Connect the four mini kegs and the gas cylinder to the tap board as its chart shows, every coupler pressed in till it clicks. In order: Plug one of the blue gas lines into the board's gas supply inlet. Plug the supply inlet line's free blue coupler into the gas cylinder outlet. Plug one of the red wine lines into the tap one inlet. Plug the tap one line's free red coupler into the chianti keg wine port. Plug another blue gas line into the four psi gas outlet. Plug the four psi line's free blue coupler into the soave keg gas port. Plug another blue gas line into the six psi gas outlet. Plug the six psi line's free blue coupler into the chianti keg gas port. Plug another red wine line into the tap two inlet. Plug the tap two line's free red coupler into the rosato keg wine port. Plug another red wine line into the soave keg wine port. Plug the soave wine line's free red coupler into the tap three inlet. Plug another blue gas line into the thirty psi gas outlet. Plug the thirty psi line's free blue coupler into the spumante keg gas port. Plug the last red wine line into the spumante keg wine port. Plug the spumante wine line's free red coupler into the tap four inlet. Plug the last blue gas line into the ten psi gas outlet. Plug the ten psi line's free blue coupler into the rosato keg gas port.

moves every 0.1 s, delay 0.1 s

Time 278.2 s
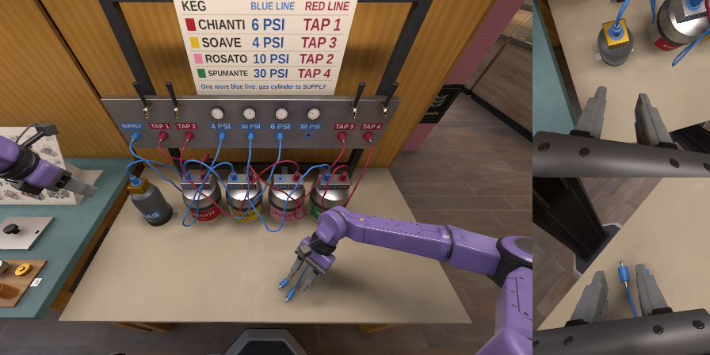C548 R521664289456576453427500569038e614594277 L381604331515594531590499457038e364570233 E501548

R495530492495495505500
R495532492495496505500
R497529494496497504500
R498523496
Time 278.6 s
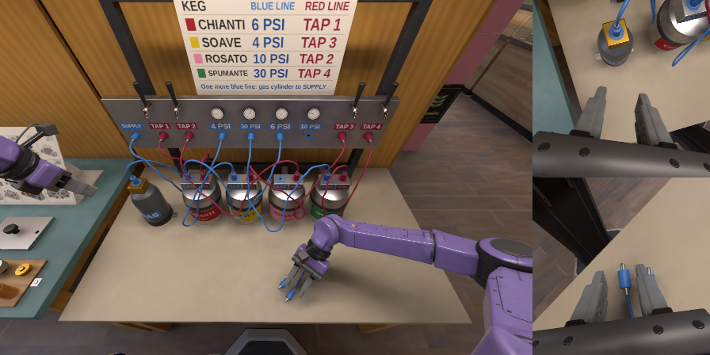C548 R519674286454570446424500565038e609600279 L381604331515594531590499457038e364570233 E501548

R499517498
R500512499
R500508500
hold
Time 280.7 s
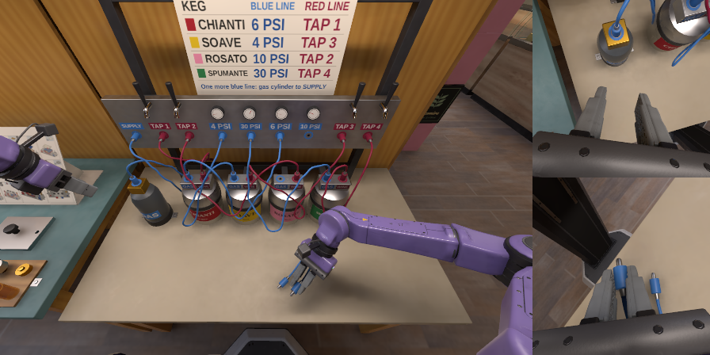C548 R520651285457578454436510576017e618586275 L381604331515594531590499457038e364570233 E501548

R509449512501529480500
R508453515501530481500
R508456518502531482500
R508459521502533484500
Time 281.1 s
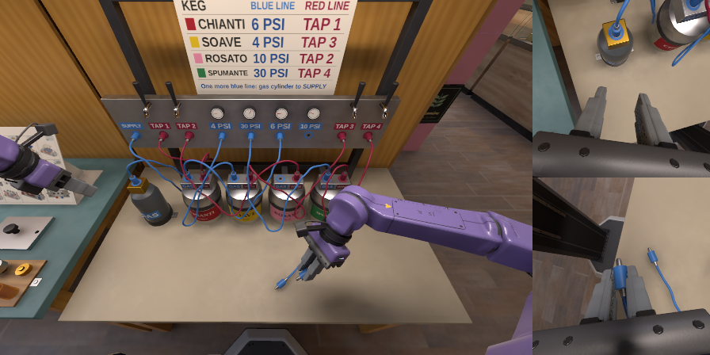C548 R524633290464588469471521593017e620577273 L381604331515594531590499457038e364570233 E501548

R508463525503534485500
R508466528503535487500
R507469531504535489500e496486505
R507472536506535491500e495489506
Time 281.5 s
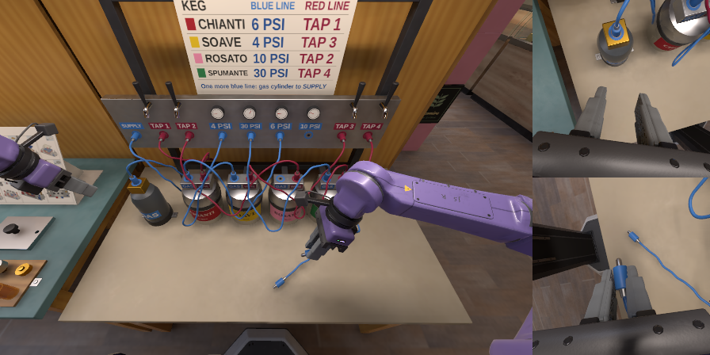C548 R527620299471595486516519597017e619570273 L381604331515594531590499457038e364570233 E501548

R507476540507535492500
R506479544509535494500
R506482547510535496500
R506485552512535498500
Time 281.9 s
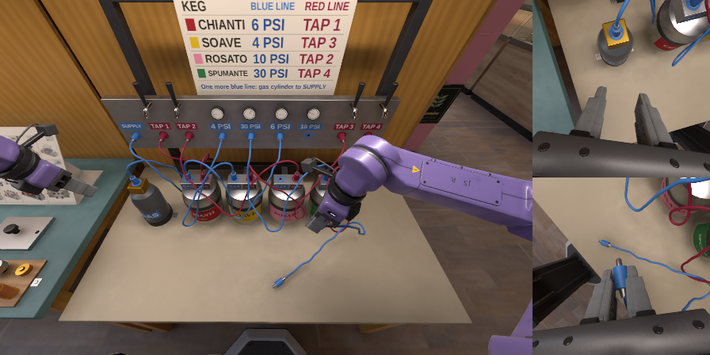C548 R529611313478597506558508581017e617566276 L381604331515594531590499457038e364570233 E501548

R507488556513534500500
R507491560515532501500
R507494563516530502500
R506496566518528504500
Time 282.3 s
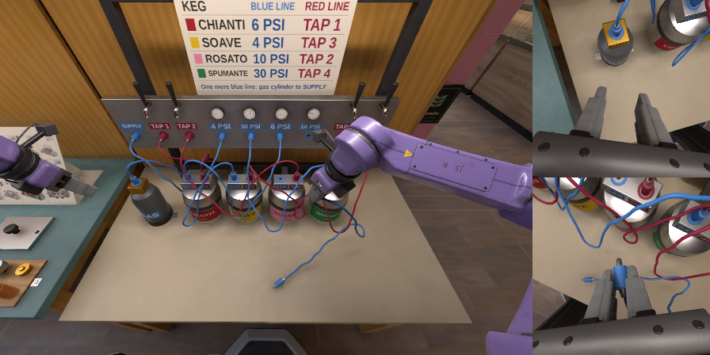C548 R531607334486595529586497551017e613564281 L381604331515594531590499457038e364570233 E501548

R506497568519526505500e486507515
R506498570520524506500e485511516
R506500570520522506500
R505500565519518506500
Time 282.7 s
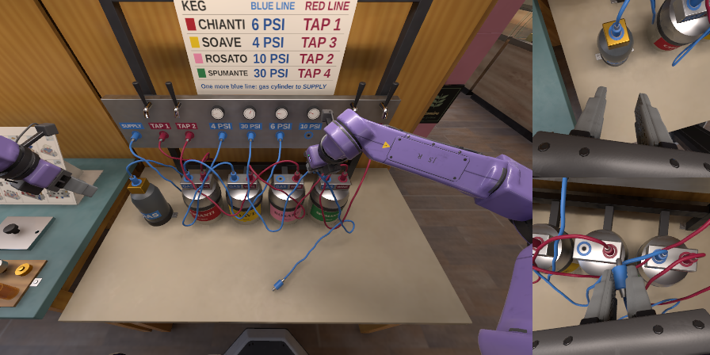C548 R534605359494585553598495519017e607566286 L381604331515594531590499457038e364570233 E501548

R504501557517513505500
R503501545513509504500
R502501533510506502500
R502501519
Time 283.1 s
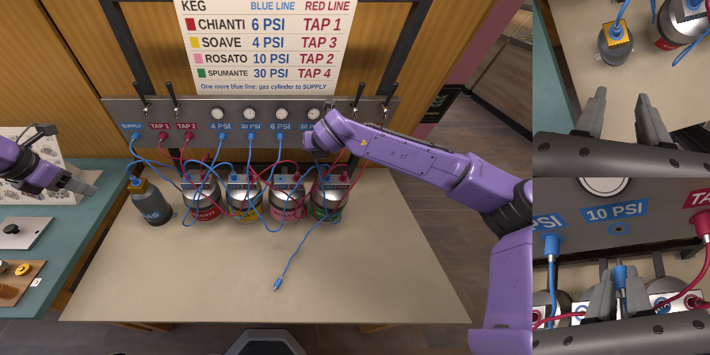C548 R535606377499574567600499503017e603569290 L381604331515594531590499457038e364570232 E501548

R501501508503501500500
hold
hold
hold
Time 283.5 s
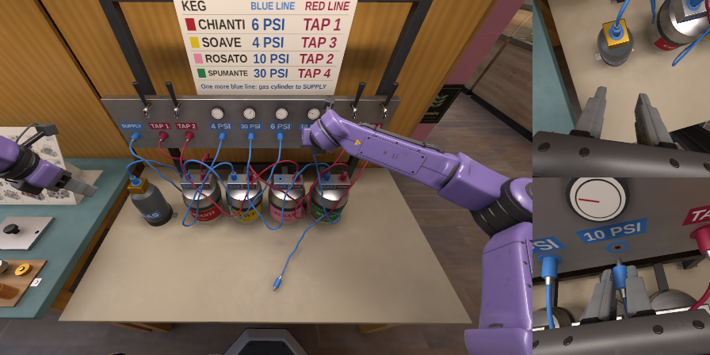C548 R535606382500570571600500499017e602570291 L381604331515594531590499457038e364570233 E501548

hold
hold
hold
R500500505498500500500
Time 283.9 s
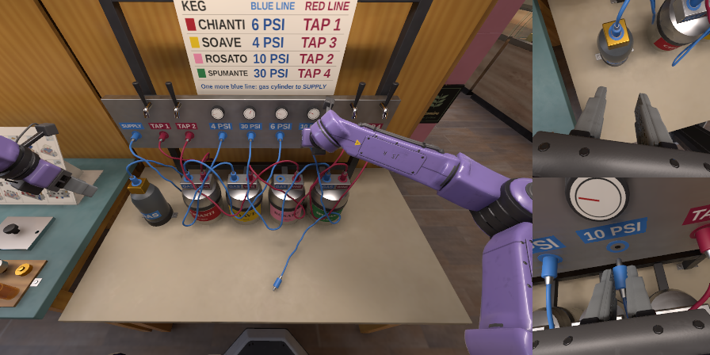C548 R535606382500570571600500499017e602570291 L381604331515594531590499457038e364570233 E501548

R500500509497500500500
R500500511
R500500510
R501500508
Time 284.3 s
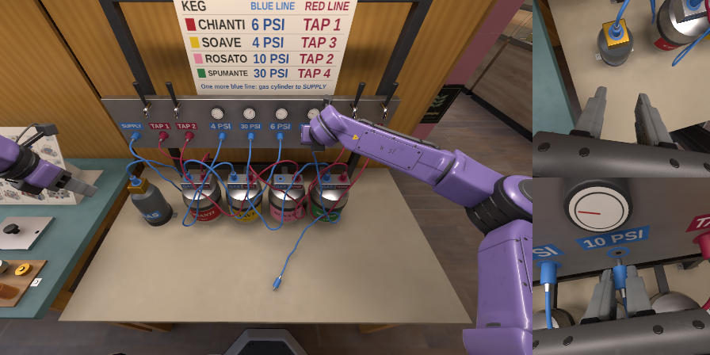C548 R536606385500572569600500499017e600570292 L381604331515594531590499457038e364570233 E501548

R500500506
R500500505
R500500505
R501500504
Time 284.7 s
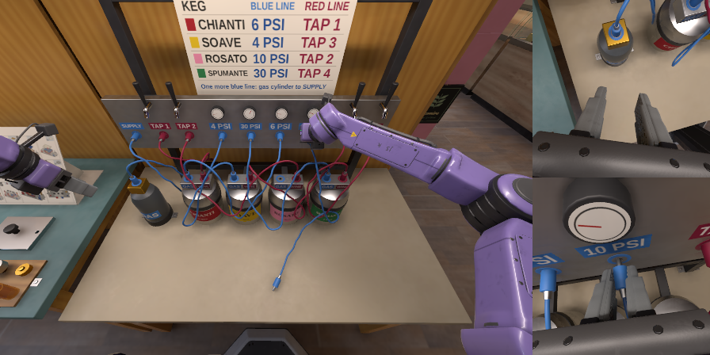C548 R536606387501572569600500499017e598570294 L381604331515594531590499457038e364570233 E501548

hold
hold
hold
R500500505501500500500
R501501508
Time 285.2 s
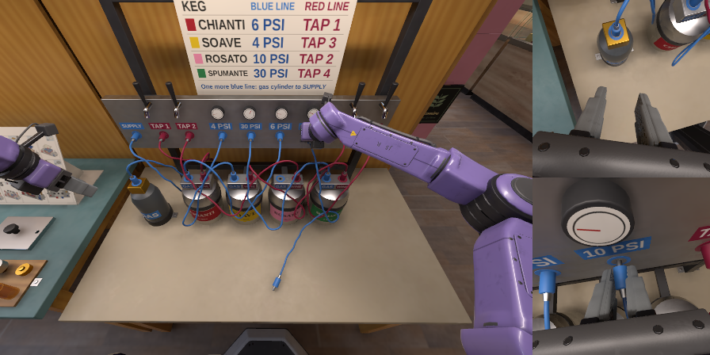C548 R536606388500572569600500499017e598570294 L381604331515594531590499457038e364570233 E501548

R501501510502500500500
R501501510
R502501511502500500500
R502501513503500500500
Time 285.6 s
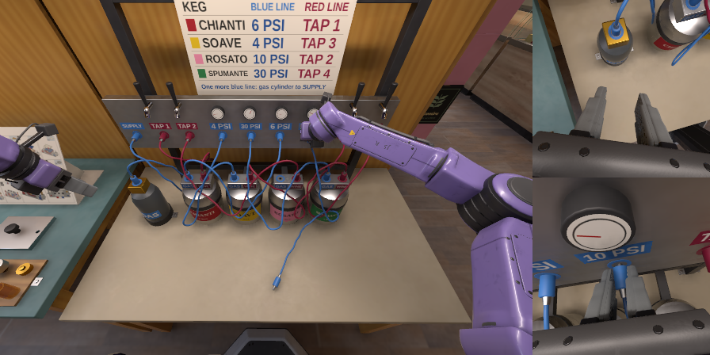C548 R536606390500572569600500500017e597571295 L381604331515594531590500457038e364570234 E501548

hold
R502501509502501500500
R501501505500500500500
R500500501
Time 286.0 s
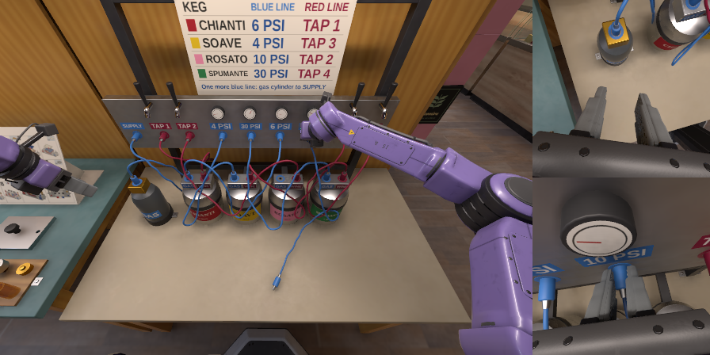C548 R536606391500572570600500500017e597571296 L381604331515594531590500457038e364570234 E501548

R500500500500500500500
hold
R500501501500500500500
hold
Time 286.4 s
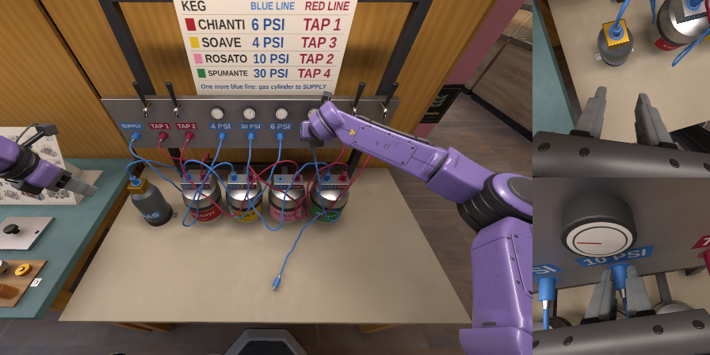C548 R536606390500572569600500500017e597570294 L381604331515594531590499457038e364570233 E501548

hold
R500501501500500500521
hold
hold
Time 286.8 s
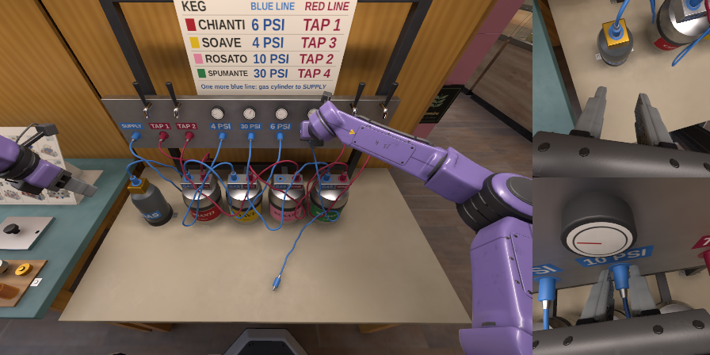C548 R536606390500572569600500500038e597570294 L381604331515594531590499457038e364570233 E501548

hold
R500498498
R500494494
R500488488
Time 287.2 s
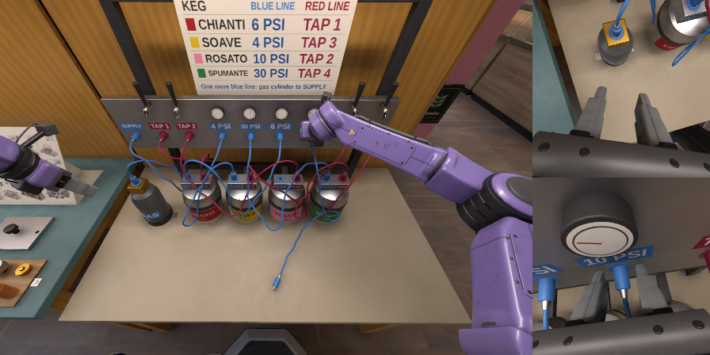C548 R536606389500572569600500500038e597570294 L381604331515594531590499457038e364570233 E501548

R500480478499499500500
R498473468498497499500
R494472455494490496500e516485487
R490475446490482494500
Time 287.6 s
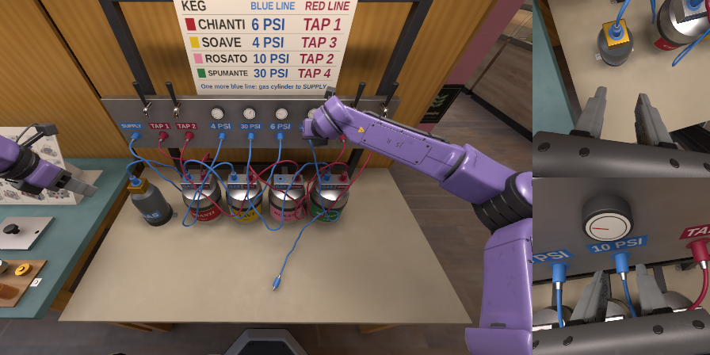C548 R535597379498574568600499504038e602565290 L381604331515594531590499457038e364570233 E501548

R486482442487475492500
R485488443486472491500
R484494445486470491500
R484497446487469492500
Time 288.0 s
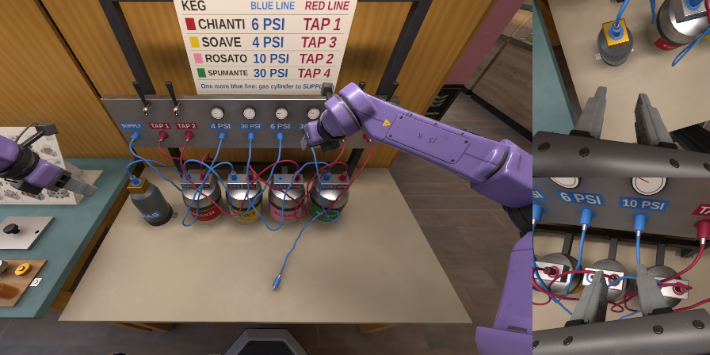C548 R530592358487584553593491536038e607560286 L381604331515594531590499457038e364570233 E501548

R484502448488468492500
R485506449490467493500
R486511452491466493500
R486515455492466494500
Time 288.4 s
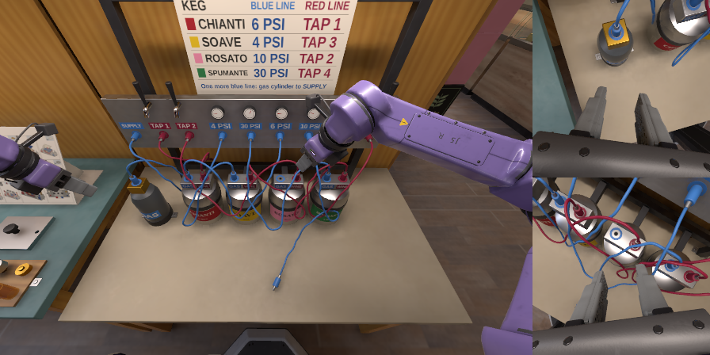C548 R524594340478591535570490571038e610559283 L381604331515594531590499457038e364570233 E501548

R486520458493465494500e503508500
R486524459495465494500
R487528462496465495500
R488531465496465496500
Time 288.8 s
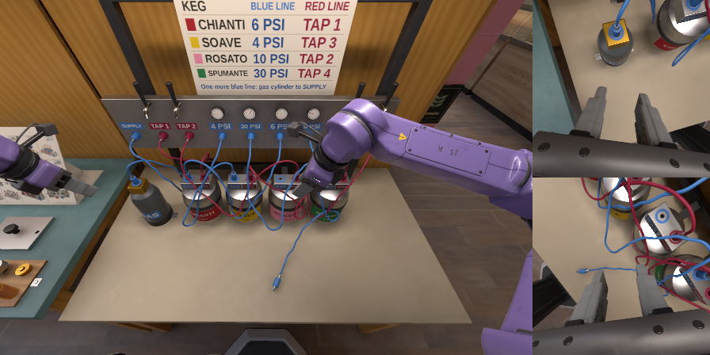C548 R519602325473595518533491594038e610562283 L381604331515594531590499457038e364570233 E501548

R489535468497465496500
R489538471498465497500
R490541474498466497500
R490544476498467498500
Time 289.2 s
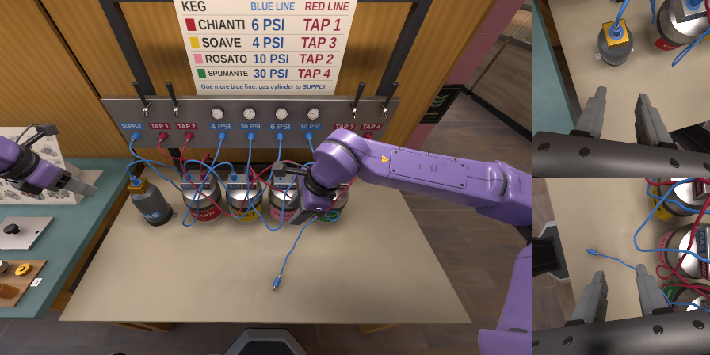C548 R516614315473596505494493600038e610565284 L381604331515594531590499457038e364570233 E501548

R491548479498467498500
R492550480499467499500
R493552483499467499500e487522512
R494554485499468499500
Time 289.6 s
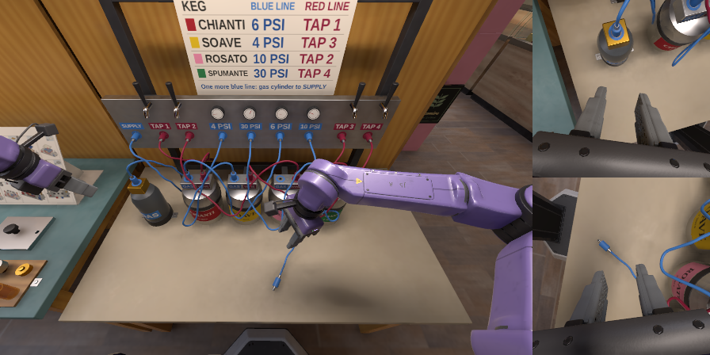C548 R512634307477597491449496586038e605572289 L381604331515594531590499457038e364570233 E501548

R495556487498469499500
R496556488498469499500
R498551490498472499500
R499544492498476500500
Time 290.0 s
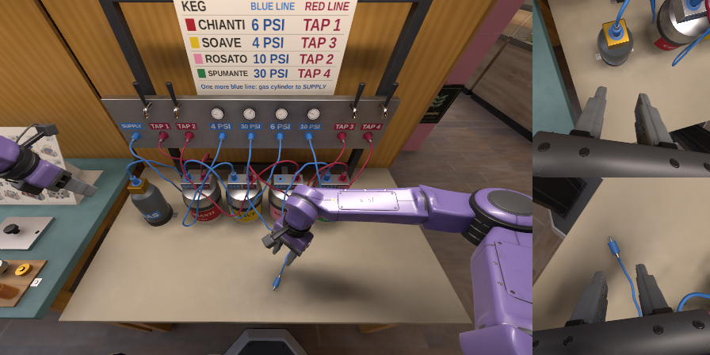C548 R510654302484597480420499560038e598579294 L381604331515594531590499457038e364570233 E501548

R501534494499482500500
R502526495499487500500
R501514497500492500500
hold
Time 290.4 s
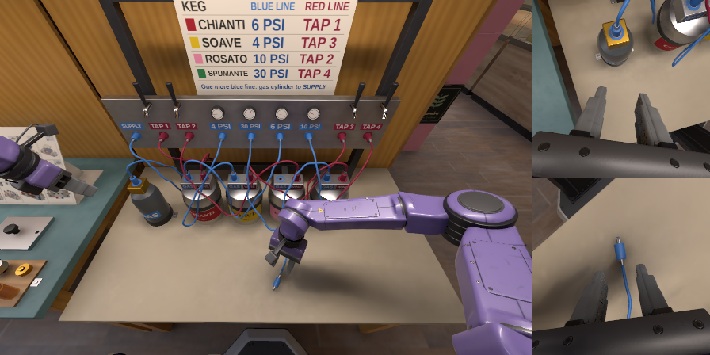C548 R511664301488596476411500545038e594583295 L381604331515594531590499457038e364570233 E501548

hold
hold
R499506497500501500500
R498513494501501499500
R496522490502503499500
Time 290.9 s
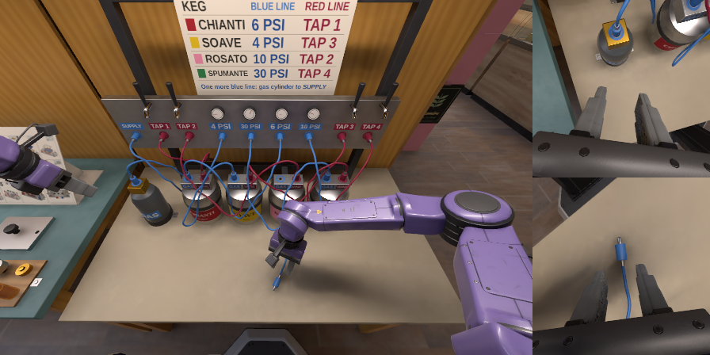C548 R510666300488596476410500544038e593584296 L381604331515594531590499457038e364570233 E501548

R495528490503504498500
R495530490503504499500
R496527493
R498521495
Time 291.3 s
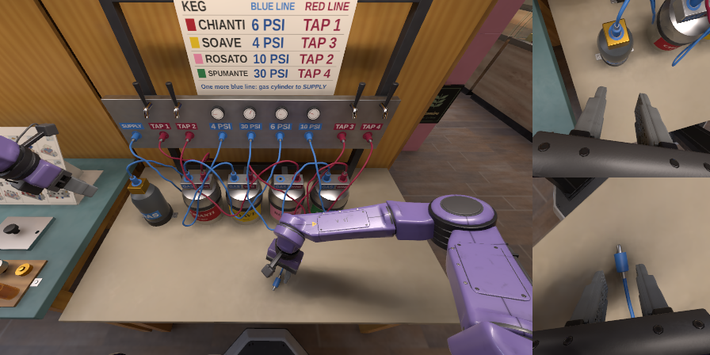C548 R509675296489597479412500547038e590589296 L381604331515594531590499457038e364570233 E501548

R499516498501501500500
R500511499
R500508500
hold
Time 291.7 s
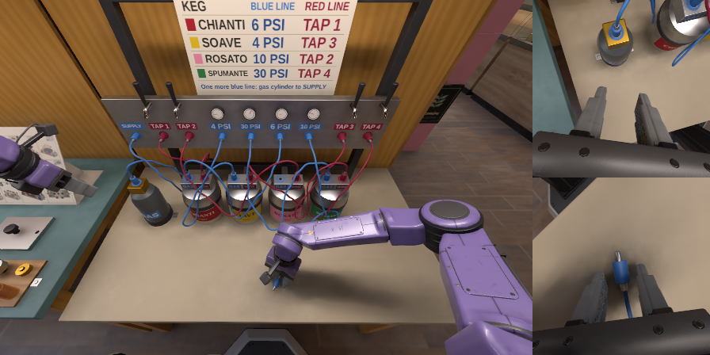C548 R508681296489597480412500548038e589592296 L381604331515594531590499457038e364570233 E501548

hold
hold
R501500500500500500462
hold
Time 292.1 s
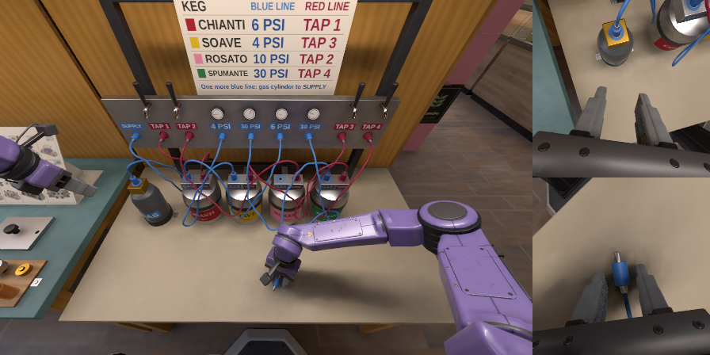C548 R508682296489597481412500548038e589592296 L381604331515594531590499457038e364570233 E501548

hold
hold
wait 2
R500492499e502500499
R500482499
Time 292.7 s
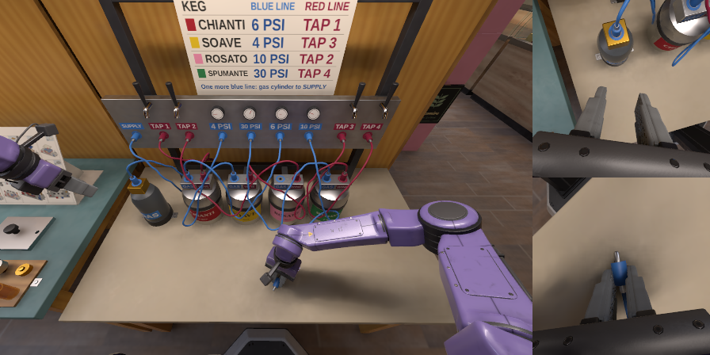C548 R508682296489597480412500548017e589592296 L381604331515594531590499457038e364570233 E501548

R502468500
R503455501502499501500
R502443507506498503500
R501434513511497505500
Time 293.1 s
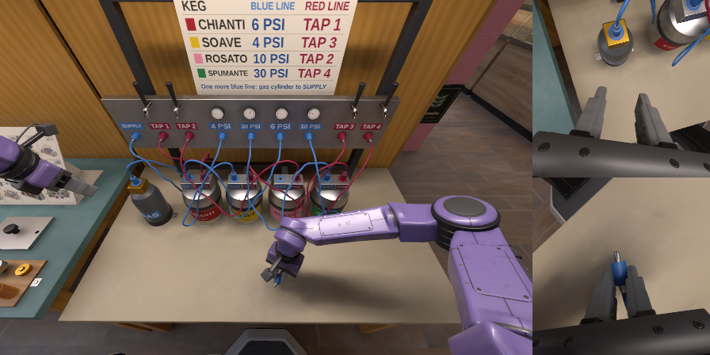C548 R509667296488598483412497547017e594584295 L381604331515594531590499457038e364570233 E501548

R500430518515495507500
R500429520517494507500e520467488
R500430522519492506500
R500431525520490505500
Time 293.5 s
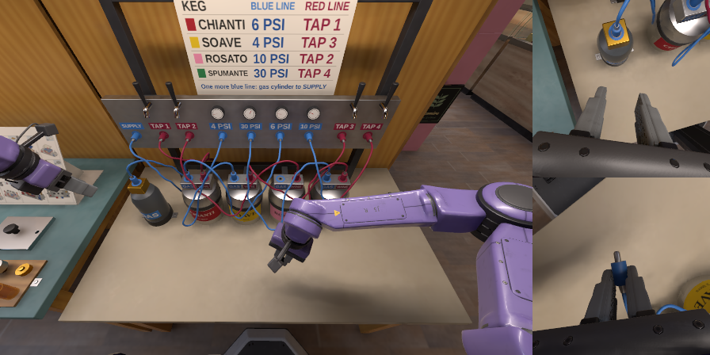C548 R509641303480598502410481539017e602571291 L381604331515594531590499457038e364570233 E501548

R499435529523488503500
R498441532526487500500
R496454539530487497500
R495466545532488495500
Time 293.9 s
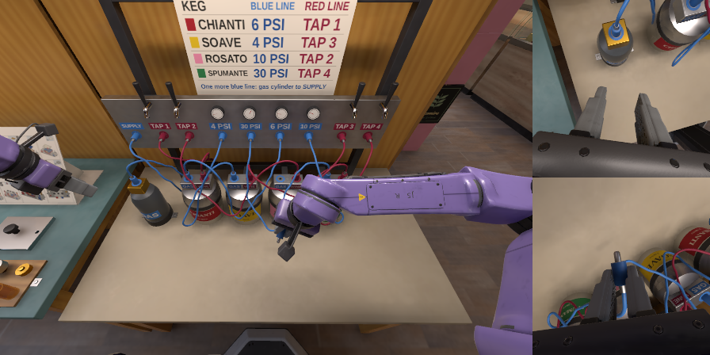C548 R509621313476594525406471520017e605562288 L381604331515594531590499457038e364570233 E501548

R495481552533491492500e487484505
R496490556534495491500e483488509
R498497558534498489500e476491513
R501499559534501489500e474491514
